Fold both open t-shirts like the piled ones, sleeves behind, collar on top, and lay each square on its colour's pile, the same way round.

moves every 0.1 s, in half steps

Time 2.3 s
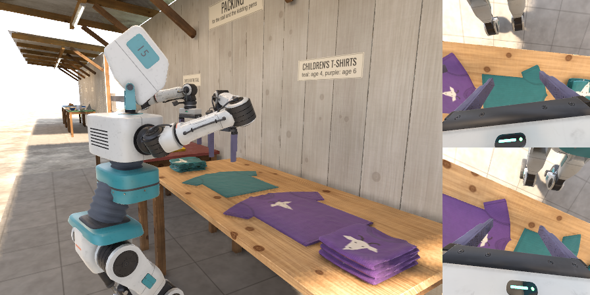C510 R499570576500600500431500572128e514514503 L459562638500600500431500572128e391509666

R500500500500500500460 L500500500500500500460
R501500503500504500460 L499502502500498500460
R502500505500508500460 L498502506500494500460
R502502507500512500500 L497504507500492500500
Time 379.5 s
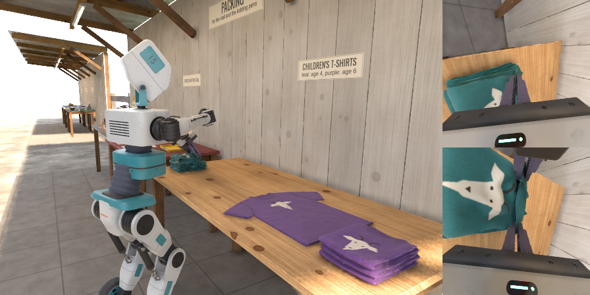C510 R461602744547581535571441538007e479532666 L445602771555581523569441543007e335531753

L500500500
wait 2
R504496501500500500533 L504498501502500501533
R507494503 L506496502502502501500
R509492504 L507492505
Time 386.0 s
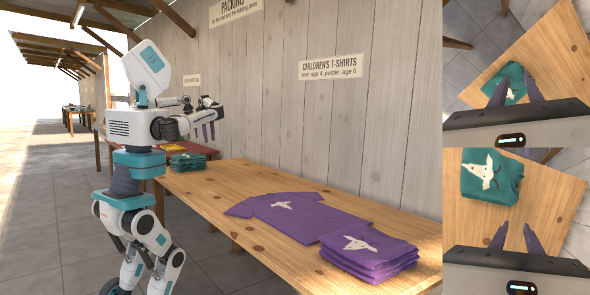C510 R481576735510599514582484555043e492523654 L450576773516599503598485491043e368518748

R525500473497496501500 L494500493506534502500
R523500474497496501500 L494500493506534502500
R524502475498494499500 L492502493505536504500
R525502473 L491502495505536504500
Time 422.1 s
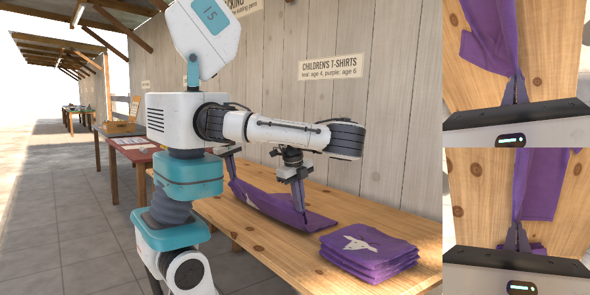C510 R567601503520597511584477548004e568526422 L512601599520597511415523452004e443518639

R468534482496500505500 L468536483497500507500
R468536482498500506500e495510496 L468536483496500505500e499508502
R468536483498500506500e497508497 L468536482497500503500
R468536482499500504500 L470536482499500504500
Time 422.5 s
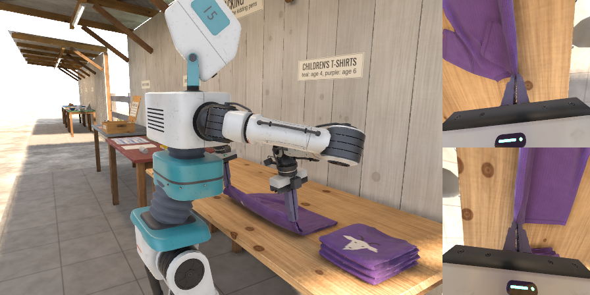C510 R560609499516598509585481549004e568529421 L505609595516598509415518451004e443520639

R470536482 L470536484
R473534486 L472532483
R477528487 L475528486501500498500
R479524488501500498500 L481526488
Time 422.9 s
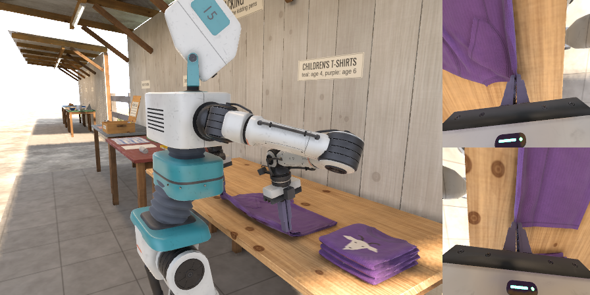C510 R554617495516598509585482549004e566533420 L499617592515598509414518451004e442524639

R482520491501500496500 L485522490501500496500
R488518493 L488516493
R491512495501500498500 L489512496501500498500
R494506498
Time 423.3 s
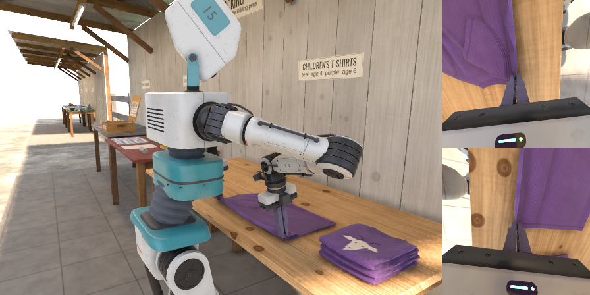C510 R551621494518598510585479549004e565535419 L496621590517598510415520452004e441527639

R498502499
hold
L500500500
hold
R497500497501500498500 L496502499501500498500
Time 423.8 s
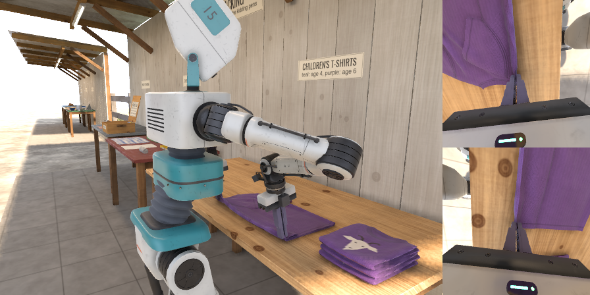C510 R551621494518598510585479548004e565535419 L496621590518598510415521452004e441527639

R493502495 L493502497
R489502494503500499500 L491502495501500496500
R489502494503500497500 L489504494503500497500
R491502495 L489504496503500497500
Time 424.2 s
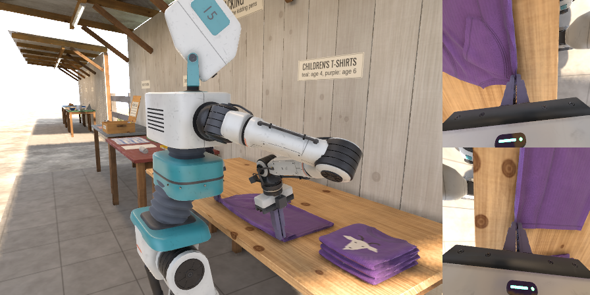C510 R549621492520597512584476548004e564536418 L494621589520597512415524452004e440529639

R493502495501500498500 L491502495
hold
hold
hold
R500500500500500500520 L502500501500500500520
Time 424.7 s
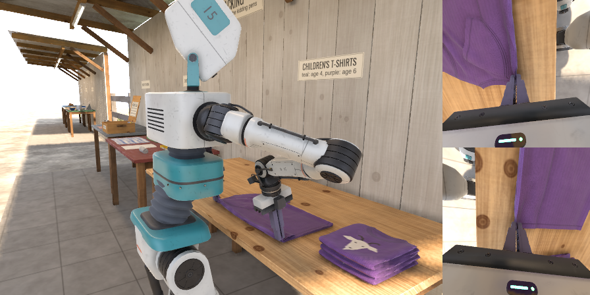C510 R548622492521597512584476548004e564537417 L493622589521597512416524452004e439529638

hold
L500500500
hold
hold
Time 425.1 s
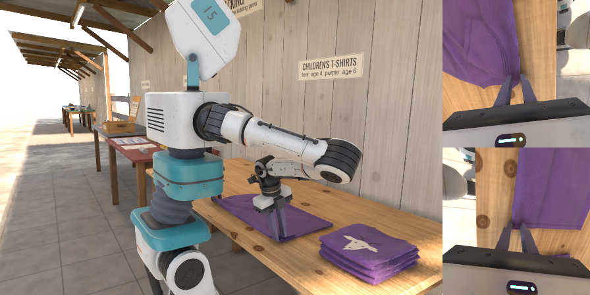C510 R548622492521597512584476548024e564537417 L493622589521597512416524452024e439529638

hold
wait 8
R493500495497500503500 L493500497497500503500
R486498492495500507500 L487498495495498507500
R484490492495500509500 L488492493495498509500
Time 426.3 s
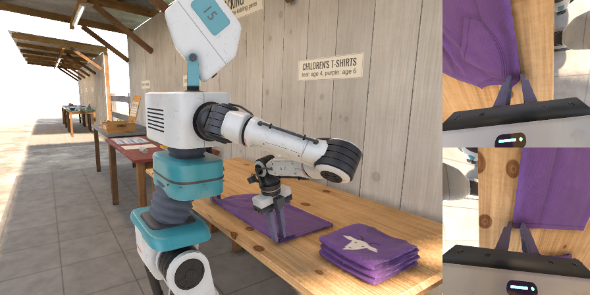C510 R547621491519598510585479549024e564537418 L491621588518598511415521451024e439529639

R488482493493500512500 L488482493493500512500
R496470499492500514500 L494468498492500514500
R506460502492500514500 L504456501493500512500
R511458506494500511500 L511456506494500511500e503468503
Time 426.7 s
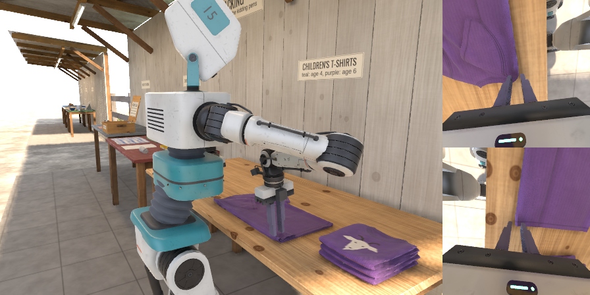C510 R546615490509599505586490549024e565532418 L490615587509599505414511450024e439524639

R516460508495500509500e511470511 L516462508495500509500
R521466512495500507500e511474515 L524468509495500509500
R528470517495500507500 L532470510497500507500
R536474522 L541472511498500506500
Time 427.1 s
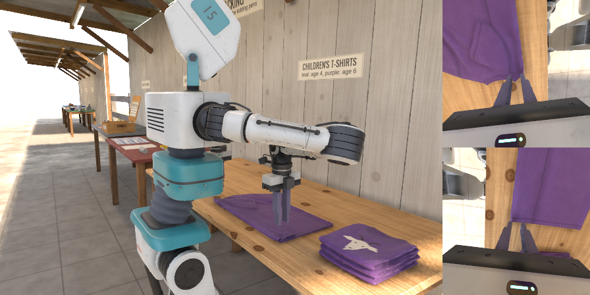C510 R550607493503600501587497550024e568527421 L496607590503600502414503450024e442519639

R544476525499500504500 L548476514499500504500
R546478526499500504500 L550482515499500504500
R544484525 L551484513
R537490521 L543490510
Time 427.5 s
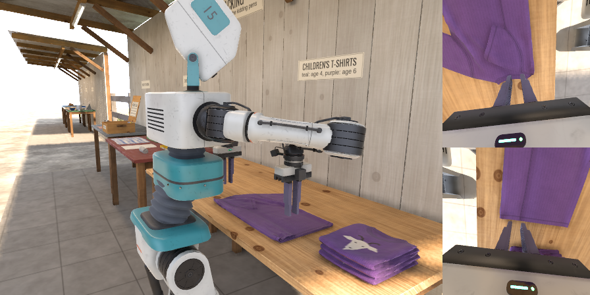C510 R560602499500600500587500550024e570525425 L507602593500600500413500450024e450516638

R527494514500500500500 L531494509
R516496508 L517498506
R506500502500500500500
R500500500 L501500498
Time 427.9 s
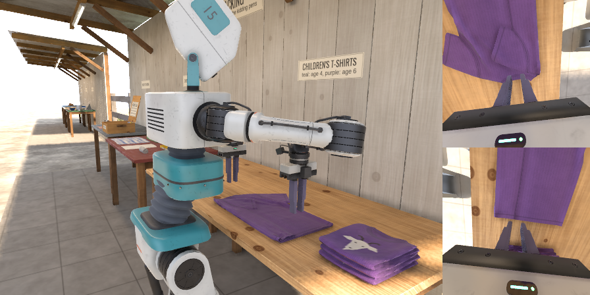C510 R564601501500600500587500550024e571525426 L511602594500600500414500450024e453516638

hold
hold
hold
R509500505500500500516 L513500505498500499516
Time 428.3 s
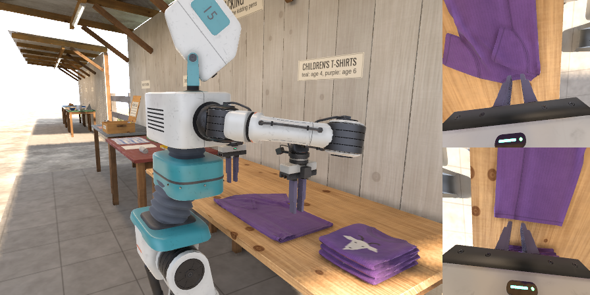C510 R564601501500600500587500550024e571525426 L511601594501600500413501450024e453516638

R519500512 L529500509
R528502517 L545502511
R535502520 L557502513
R544504525 L571500516e556494483
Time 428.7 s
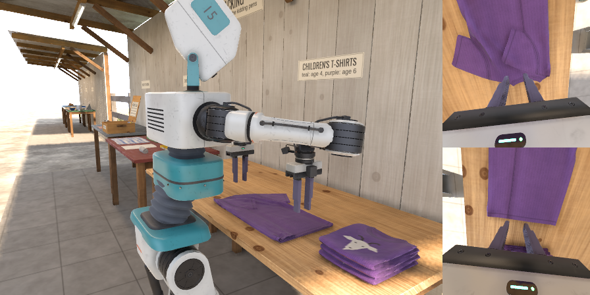C510 R571602505500600500587500550040e572525430 L522602597500600500414500450040e459516637

R549504529e511494532 L578500519500502500500
R549504529e510492530 L582502520
R549504529 L580504520
R546508526 L578504521
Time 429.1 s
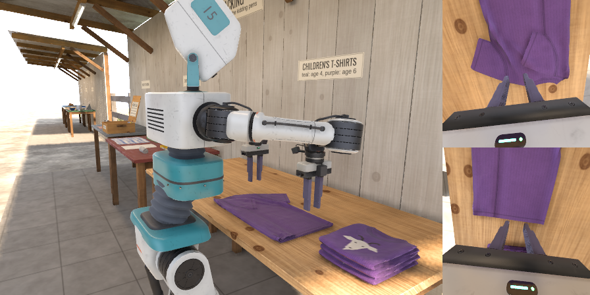C510 R582603512500600500587500550040e574525437 L540602601500600499413500451040e472516632

R544508525 L576504520
R542510525 L572506519
R542512525 L572506519
R540514524 L570508518
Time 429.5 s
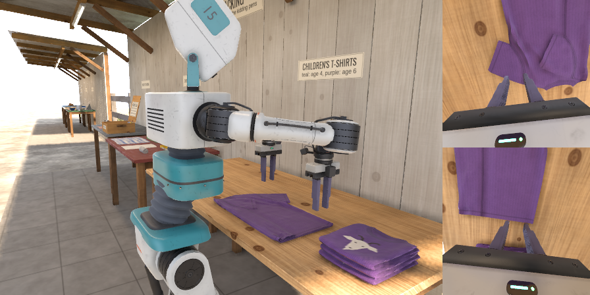C510 R591605517500600500587501550040e576526444 L557603605500600499413499451040e484519625

R536520522 L568514519
R535530520 L566528519
R533538519 L562540517
R528538517 L554546516
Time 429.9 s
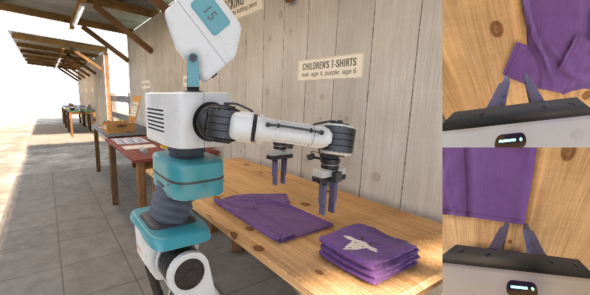C510 R599612522499600500587501550040e576530451 L571610609500600499413499451040e496525614

R521534512 L544544514
R516526508 L532536510
R512518507 L522528509
R507510505 L513516505
